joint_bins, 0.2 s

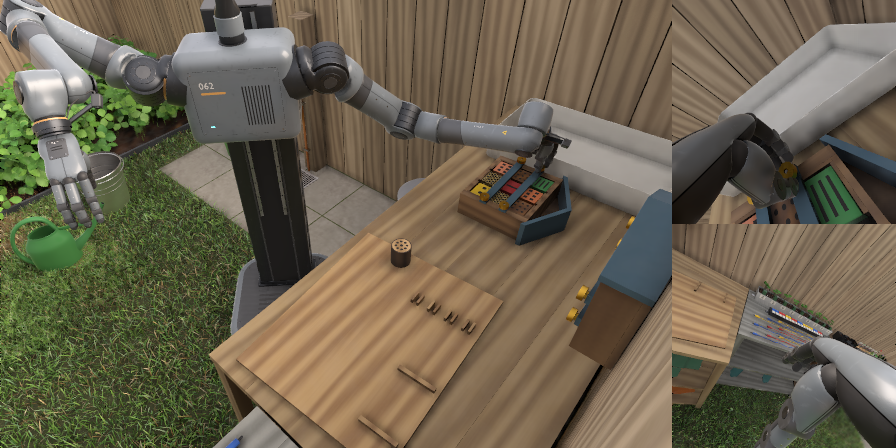R joints 51 126 -34 143 108 -46 28, 451 -260 354, 0 1 -100, 94 34 1, 96, tips 17 -13 122, 29 106 123, 6 107 125, -18 107 121. L joints -17 41 52 78 2 -95 80, 97 818 99, 1 0 -100, 73 -69 1, 20, tips 17 -27 124, 25 -64 125, 6 -63 125, -13 -40 66. Torso joints 663. Base. Camera 1196 232 946, -73 -1 -68, 3 100 -5

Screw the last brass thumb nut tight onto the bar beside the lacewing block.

128 128 128 128 128 128 128 255 128 128 128 128 128 128 128 128 128 128 128 128 127 127 128 130 129 129 126 9 129 117 125 128 132 126 128 132 126 128 128 126 128 128 128 128
